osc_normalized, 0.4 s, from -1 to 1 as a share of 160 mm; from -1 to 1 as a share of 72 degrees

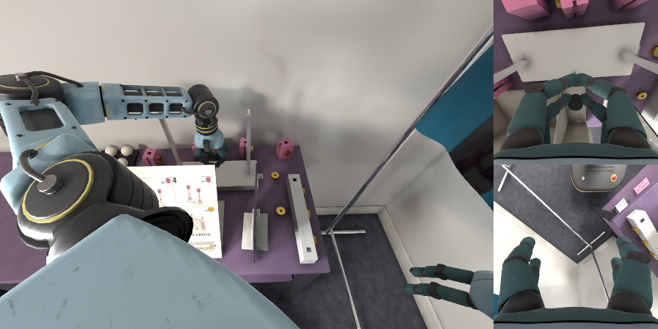R 368 -182 986, 0 0 -100, 0 100 0, 112, tips 19 -66 131, 19 66 131, -19 66 131, -19 -66 131. L 349 437 878, -1 -1 -100, 65 -76 0, 0, tips 19 7 127, 19 -3 125, -19 -14 130, -19 14 130. Base. Head 44 52. Camera 107 53 1416, 44 43 -79, 69 -72 0

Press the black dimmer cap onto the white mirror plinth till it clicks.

[0.000, 0.000, 0.000, 0.000, 0.000, 0.000, -1.00, 0.000, 0.000, 0.000, 0.000, 0.000, 0.000, 0.000, 0.000, 0.000, 0.000, 0.000, 0.000, -0.001, 0.019, -0.110, 0.000, 0.000, 0.034, 0.79, 0.000, 0.087, 0.040, 0.000, -0.123, 0.061, 0.000, -0.126, 0.070, 0.000, 0.125, 0.070, 0.000, 0.000, 0.000, 0.000, 0.000]
